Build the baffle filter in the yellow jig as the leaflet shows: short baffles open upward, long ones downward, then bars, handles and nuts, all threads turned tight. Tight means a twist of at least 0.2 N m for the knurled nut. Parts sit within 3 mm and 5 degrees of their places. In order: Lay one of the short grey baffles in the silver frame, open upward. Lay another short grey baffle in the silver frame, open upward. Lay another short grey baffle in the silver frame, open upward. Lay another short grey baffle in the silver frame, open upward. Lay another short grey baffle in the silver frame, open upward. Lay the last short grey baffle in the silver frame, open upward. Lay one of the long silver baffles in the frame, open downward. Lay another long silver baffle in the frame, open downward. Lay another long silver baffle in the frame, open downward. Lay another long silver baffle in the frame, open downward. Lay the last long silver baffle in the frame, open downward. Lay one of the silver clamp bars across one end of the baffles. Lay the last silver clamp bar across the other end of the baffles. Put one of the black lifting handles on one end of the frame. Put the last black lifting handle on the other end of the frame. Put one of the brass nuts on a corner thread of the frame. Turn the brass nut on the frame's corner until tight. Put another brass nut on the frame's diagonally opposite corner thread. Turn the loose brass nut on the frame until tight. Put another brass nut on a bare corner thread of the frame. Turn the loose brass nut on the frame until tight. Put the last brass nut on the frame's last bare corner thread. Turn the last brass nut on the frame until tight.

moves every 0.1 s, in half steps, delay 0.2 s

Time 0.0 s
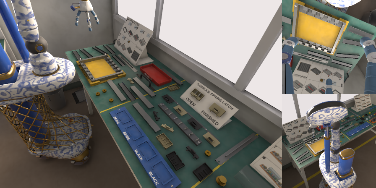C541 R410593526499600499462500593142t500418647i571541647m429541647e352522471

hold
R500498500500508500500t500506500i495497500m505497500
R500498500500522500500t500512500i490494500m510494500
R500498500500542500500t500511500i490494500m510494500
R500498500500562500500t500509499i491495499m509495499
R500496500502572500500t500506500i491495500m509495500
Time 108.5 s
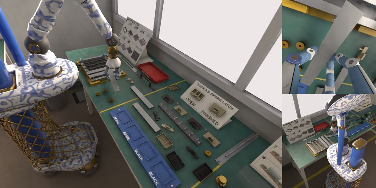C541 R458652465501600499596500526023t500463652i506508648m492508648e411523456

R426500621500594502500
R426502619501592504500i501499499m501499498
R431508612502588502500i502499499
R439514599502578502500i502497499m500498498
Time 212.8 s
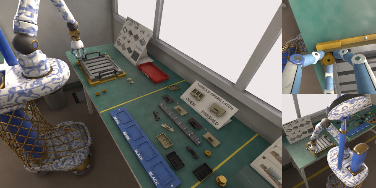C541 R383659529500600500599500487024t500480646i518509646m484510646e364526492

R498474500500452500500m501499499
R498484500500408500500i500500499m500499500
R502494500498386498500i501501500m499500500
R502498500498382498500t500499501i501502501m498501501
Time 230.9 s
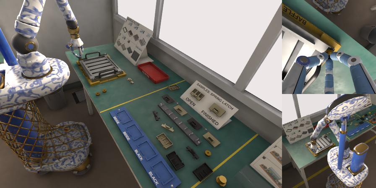C541 R383655529500600501448500585006t500490646i510506646m490506646e378524484

R500514498500624502500t500498501
R500514498498626502500m499499501
R500514498498626502500
R500514498500624500500t500497502
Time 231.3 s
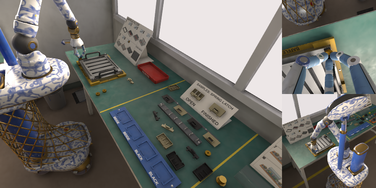C541 R383655530500600501533499594006t500489646i510505646m490506646e371524487

R498514498500624500500
R498514498500626502500
R498514498500626502500
R498514498500624502500i500501501
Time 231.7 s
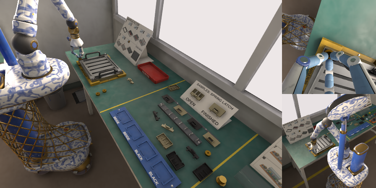C541 R383655530500600500594500534006t500489646i510506647m490506646e364524490

R498514498498624500500
R498514498498626500500t500496502m498498501
R498514498500626500500
R498514498500624502500
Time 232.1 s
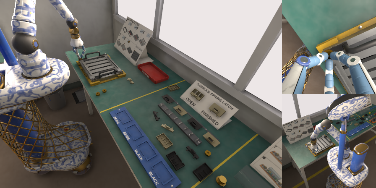C541 R383655529500600500586500449006t500489646i510505647m491506646e357525492

R498514500500606502500i499502501
R498514500500562500500
hold
hold
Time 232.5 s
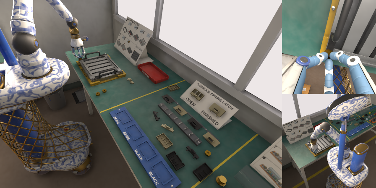C541 R383655529500600500525501403006t500489647i510505647m491505646e350527495

R498506500i500503501
R498500500500494500500
R498498500500452500500t500496501m497500501
R498498500500408500500
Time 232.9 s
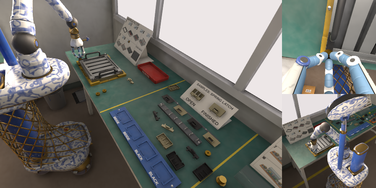C541 R383655529500600500524500403006t500488647i509506647m490505647e349527495

R500500502500386500500t500499500i501500500m500501500
R500500502500380498500t500503499i501499499
R500498502500380498500i501498499m502501499
R502500500500380500500
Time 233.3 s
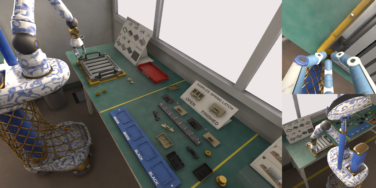C541 R383655529500600500577500437011t500485648i509507647m488505647e354525493

R502500502500380500500m503501499
R500500500500378500500
R498500500500378500500e525498490
R500500500500380500500
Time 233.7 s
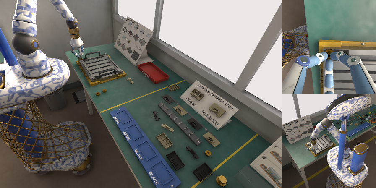C541 R383655529500600500595500531007t500488647i510506646m490506647e363524490

R500500500500380498500
R500500500500380498500
R500500500500380498500
R500500500500380500500
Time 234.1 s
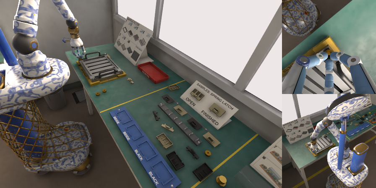C541 R383655529500600500547500588007t500488647i510506646m490506646e367524488

R500500500498380500500
R500500500498378498500
R500500500500378498500
R500500498500380500500
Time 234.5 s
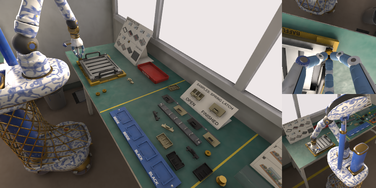C541 R383655529500600500461500592007t500488647i510506646m490506646e374524485

R500500498500380500500
R500502500500388500500
R500508500500428500500
R500514500500482500500
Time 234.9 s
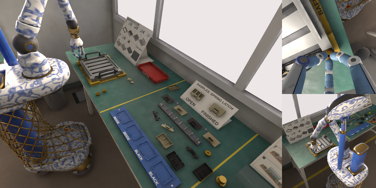C541 R383655529500600500402500520007t500488647i510506646m490506646e383526482

R500514500500546500500
R500514500500594502500i500500501
R500514500500618502500m499499501
R500514500500624502500
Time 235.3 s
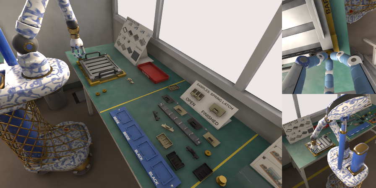C541 R383655529500600500404500529007t500489646i510506646m491507646e383526483

R500514500500626502500
R500514500500626502500t500499501
R500514500498626502500i500501501m499499501
R500514498498624502500
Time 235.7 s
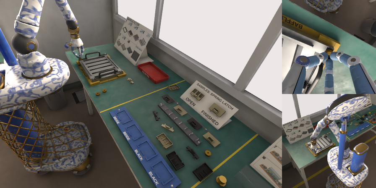C541 R383655530500600501472499596006t500489646i510505646m491506646e374524486

R500514498500624500500
R500514498500626500500
R500514498500626502500m498498501
R500514498500626502500t500498502
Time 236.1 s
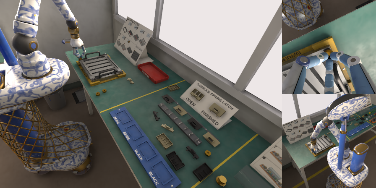C541 R383655530500600500547500588006t500489646i510506646m491506646e369524488

R500514498500624502500
R500514498500624502500
R500514498498624500500m498497501
R498514498498626500500t500497501
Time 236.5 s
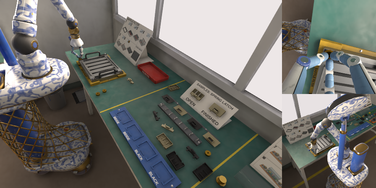C541 R383655530500600501598500520006t500490647i510506647m491507646e362524490

R498514498500626500500m497497501
R498514498500624500500t500496501
R498514498500624500500m497497501
R498514498500618500500e457520525
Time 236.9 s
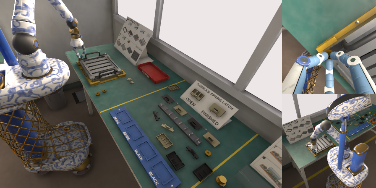C541 R383655529500600500570500428006t500489646i510505646m491506646e353526494

R498514500500576500500m496497501
R496514503500530500500i499503501m496498501
R498514502500508500500
hold
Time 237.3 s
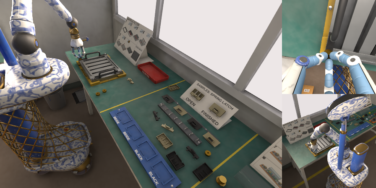C541 R383655529500600500522500403006t500488646i510505646m491505646e347528496

hold
R496506501i500503502m496498502
R496500501500494500500t500498502i500504502
R498498500500452500500t500498502
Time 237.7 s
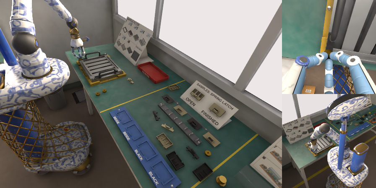C541 R383655529500600500522500402006t500488646i510505646m490505646e347528496

R500500500500408500500t500500501
R500500502500386500500t500502499i500502500m499501501
R500500502500380500500
R500500502500380500500i501499500m500502500
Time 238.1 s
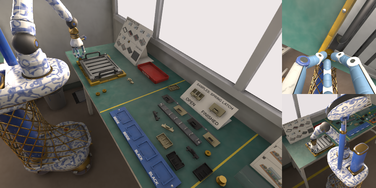C541 R383655529500600500562500421010t500487648i509508648m487502647e350526494

R502500500500380500500i501498499m500503500
R500500500500380500500m501503499
R500500500500378500500i500498499m501504499
R500500500500378498500m502502500
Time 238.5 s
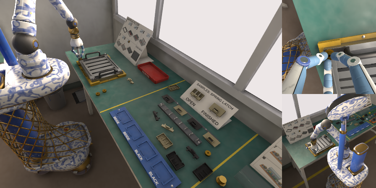C541 R383655529500600500600500509008t500488647i510507647m488504647e359524491

R500500500500380498500
R500500500500380500500m501499500
R500500500500380500500
R500500500500380500500
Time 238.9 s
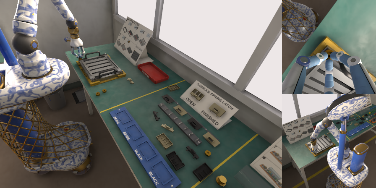C541 R383655529500600500556500583008t500488647i510506646m490506647e366524488

R500500500500380500500
R500500500500380498500
R500500500500380498500
R500500500498378498500e527504492
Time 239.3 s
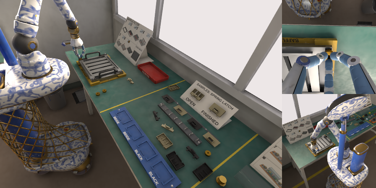C541 R383655529500600501472499596007t500488647i510506646m490506647e373524486

R500500500498378500500
R500500500500380500500
R500502500502388500500
R500508498500428500500
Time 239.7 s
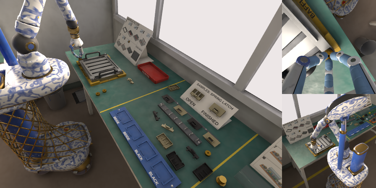C541 R383655529500600500413500548007t500488647i510506646m490506647e378525484

R500514500500482500500
R500514500500546500500
R500514500500594500500t500499500
R500514500500618502500
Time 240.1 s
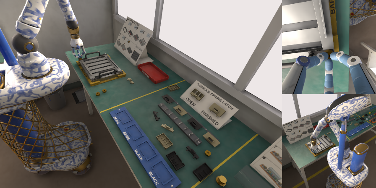C541 R383655529500600500401500513007t500489646i510506646m490506646e383526483

R500514500500624502500i500500501
R500514500498626502500
R500514498498626502500t500499501
R500514498500626502500
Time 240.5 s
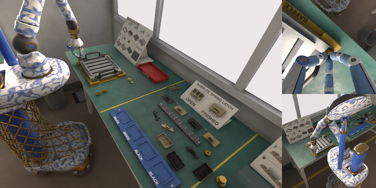C541 R383655530500600500451500587007t500489646i510505646m490506646e375524486

R500514498500624502500
R500514498500624502500
R500514498500626500500t500499502
R500514498498626500500m500499501
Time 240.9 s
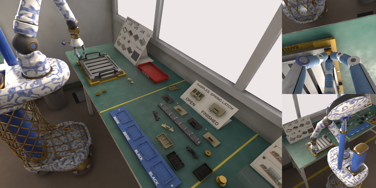C541 R383655530500600501537500593007t500489646i510506646m490506646e368524488

R500514498498624502500t500498502
R500514498500624502500i500500501
R500514498500626500500
R498514498500626500500t500497501e458514527
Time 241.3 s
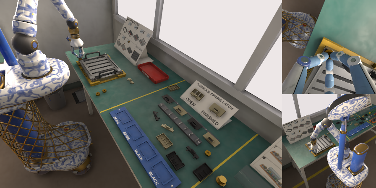C541 R383655529499600500591501541006t500490647i510506647m491507647e363524490

R498514498500624500500m499498501
R498514498500624500500t500496501
R498514500500626502500
R498514500500626502500m498498501
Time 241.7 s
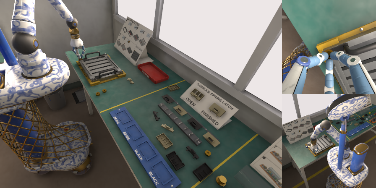C541 R383655529500600500589500455006t500489647i511505647m491506647e355525493

R498514500500616500500
R498514500500576500500i498503501
Rm496499501
hold
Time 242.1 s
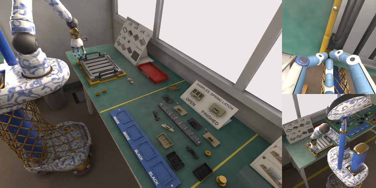C541 R383655529500600501525500403006t500488646i512502646m492505646e346528496

Ri497506501m495499501
R496512501t500495501i500508501m492500501
R496506501t500488501i505512501m486504501
R496498501498496502500t500482501i510516501m482508501
R498494500498454500500i511517501m483509501
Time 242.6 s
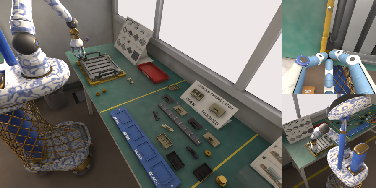C541 R383655529500600501523501403008t500488646i512502646m490505646e346528496

R500494500500410500500t500497500m494505501
R502496500500386500500t500503499i502499500m503501500
R502498500500380500500t500504500i499494500
R500500500500378500500i498494500m504499500
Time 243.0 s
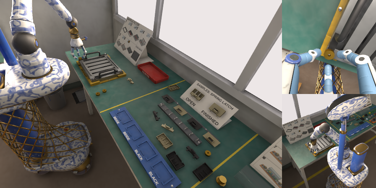C541 R383655529500600500562500421040t500473647i522518647m474513647e351526494

R500500502500380500500t500501500m502499500
R500500500500380500500
R500500500500380500500
R500498500500380500500
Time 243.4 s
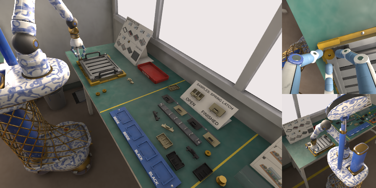C541 R383655529500600500600500498032t500476647i521512647m479512647e358524491

R500498500500380500500
R500500500500378500500
R500502500500386500500
R500510500500428500500
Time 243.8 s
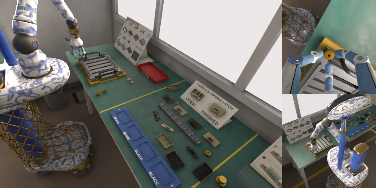C541 R383654529500600500573500568032t500476647i521512647m479512647e364523489

R500518500
R500518500
R500514500
R500510500
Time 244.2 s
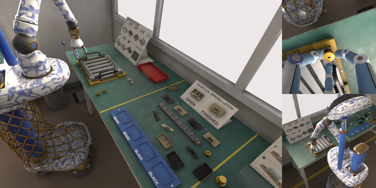C541 R383657529500600500527500596032t500476647i521512647m479512647e369525490

R500506500
hold
hold
R500502500t500503500i498499500m503499500
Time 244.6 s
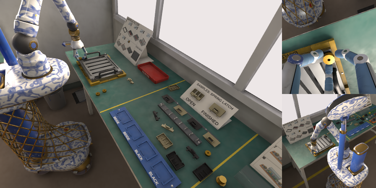C541 R383659529500600500527500596032t500476647i521512647m479512647e369526491

Rt500505500i496497500m505498500
Rt500505500i496497500m505498500
Rt500505500i495497500m505497500
Rt500506498i493496497m507496497
R500502500500502500500t500519490i478488486m523487486
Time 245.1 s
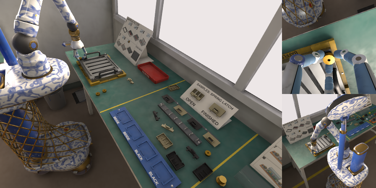C541 R383659529500600500528500596024t500480647i517510647m483510647e369526491

R500502500500512500500t500529481i467481472m534480471
R500500500500526500500t500529481i467481472m534480471
R500500500500542500500t500526484i469483476m532481475
R500498500500550500500t500528481i465483471m535478470e477500508
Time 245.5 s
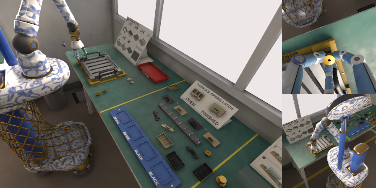C541 R383659529500600500531500595019t500483646i515508646m484509646e369526491

R500498500500550500500t500530480i462483469m535476468
R500498502500546500500i461485469m534474468
R500498502502536500500t500524485i465490476m527474475
R500498502502522500500t500522488i467494480m523474479
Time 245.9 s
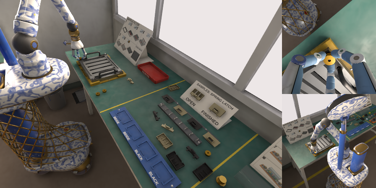C541 R383659529500600500563500577018t500484645i517503645m488514645e364526493

R500498502500510500500t500525485i463494476m525471475
R502498502500504500500t500528482i460493471m528469470
Rt500529480i459492469m529467467
Ri459493469
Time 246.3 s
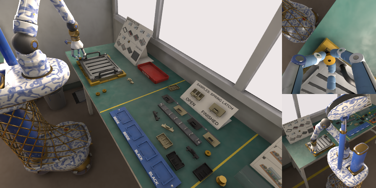C541 R383659529500600500574500568018t500484645i517502645m489514645e364526493

R502498500500502500500i458494470m529466467
R502498500500516500500t501529481i458495470m528466468
R502498500500530500500
R502498500502542500500t501529481i458496470m527465467
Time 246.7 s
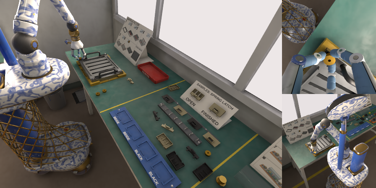C541 R383659529500600500577500564018t500484645i517502645m489514645e363526493

R502498500502548500500
R502498500500540500500t501529481i457497470m527463467
R502498500500528502500
R502498498500516500500t501529481i458497470m528464466
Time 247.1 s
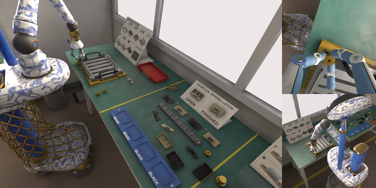C541 R383659530500600500592500539018t500484645i516503645m487513645e361527494

R502498498t501529481
R502498498500502500500t501529481
Rt501529481i459496470m530465465
Rt501529481
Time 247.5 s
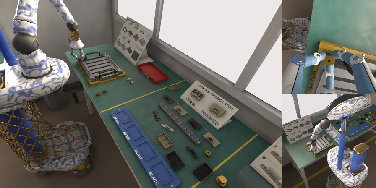C541 R383659530500600500594500533018t500484645i514505645m485511646e360527494

R501498496500504500500t501529481i459496471
R501498496500516500500t501529481
R501498496500530502500t501528481i461495471
R501498496500542502500
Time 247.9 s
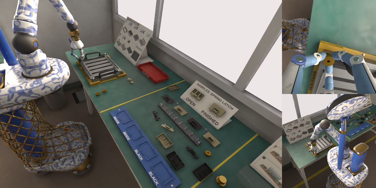C541 R383659530501600500596500529018t500484645i513507645m482510646e360527495

R501498496500548500500
R501498496500542500500
R501498496500530500500
hold
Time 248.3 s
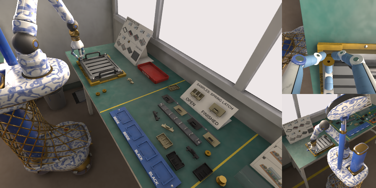C541 R383659530500600500600500501018t500484645i513507645m482510646e358527495

Rt501528482i461496472m534467464
R499498496500504502500
hold
hold
